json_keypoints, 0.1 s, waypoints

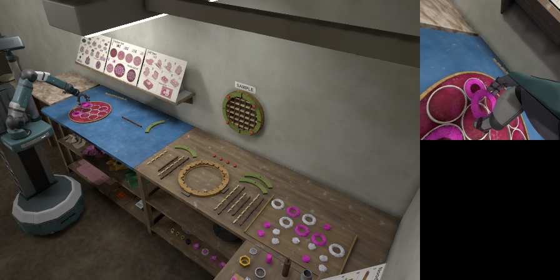R -72 600 73, 0 0 -100, -19 98 0, 66, tips 15 7 124, 24 88 125, 6 88 126. Base. Camera 2262 -613 1393, -49 64 -59, 80 60 -1
{"arm": {"points": [-72.3, 600.2, 193.5, -64.0, 558.0, 73.5, -80.5, 642.4, 73.5], "thumb": [15.1, 7.0, 124.2], "index": [24.1, 87.6, 125.2], "middle": [6.0, 88.3, 125.7]}, "base": [0.0, 0.0, 0.000]}

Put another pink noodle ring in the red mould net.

{"arm": {"points": [-55.4, 591.9, 180.4, -49.3, 556.9, 60.4, -61.4, 627.0, 60.4], "thumb": [15.0, 17.4, 124.2], "index": [23.8, 82.0, 125.2], "middle": [6.4, 83.8, 125.3]}}
